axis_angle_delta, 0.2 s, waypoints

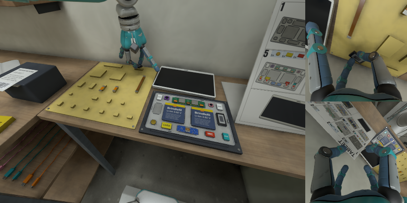R 441 -181 382, 10 -26 -96, 1 97 -26, 60, tips 0 -37 123, 36 0 123, 0 36 123, -36 0 123. L 547 168 44, 13 -3 -99, -92 36 -14, 11, tips 0 12 124, 91 0 113, 0 -13 124, -87 0 116. Base. Head 13 46. Camera 156 18 260, 68 16 -72, 22 -97 0

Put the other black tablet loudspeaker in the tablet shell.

right position: 0.0 0.0 0.0; gripper: 6.0; thumb: 0.0 0.0 0.0; index: 0.0 0.0 0.0; middle: 0.0 0.0 0.0; ring: 0.0 0.0 0.0
left position: -2.3 -1.4 0.1; rotation: 0.16 0.10 -0.98 8.7; gripper: 0.0; thumb: 0.0 -0.4 -0.2; index: -0.1 0.0 0.1; middle: 0.0 0.8 -0.4; ring: 0.0 0.0 0.0
head: -0.2 -0.1
